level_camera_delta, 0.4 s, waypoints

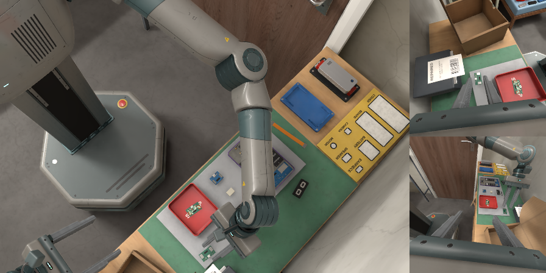R -244 978 50, 57 67 48, 64 0 -77, 90. L 20 1126 26, -39 87 -31, -61 0 79, 34. Base. Camera 1179, 0 96 29, 100 0 0

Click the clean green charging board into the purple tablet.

R500500500 L486528487500500500500 B500500500
